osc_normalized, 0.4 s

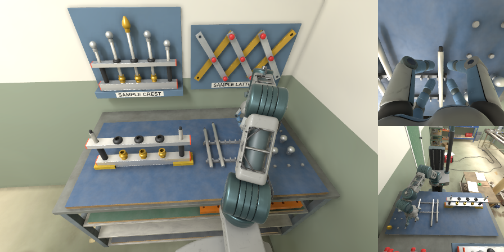R 636 -179 88, -7 0 -100, -71 -70 5, 46, tips 0 -32 157, 33 0 157, 0 33 157, -32 0 157. Base. Head -4 43. Camera 23 158 683, 73 -5 -68, -6 -100 0

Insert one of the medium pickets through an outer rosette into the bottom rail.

[0.089, 0.011, -0.177, 0.000, 0.000, 0.000, 0.52, 0.000, 0.010, 0.000, -0.031, 0.000, -0.007, 0.000, -0.037, -0.007, 0.031, 0.000, -0.007, 0.000, 0.000, 0.000, 0.000, 0.000]
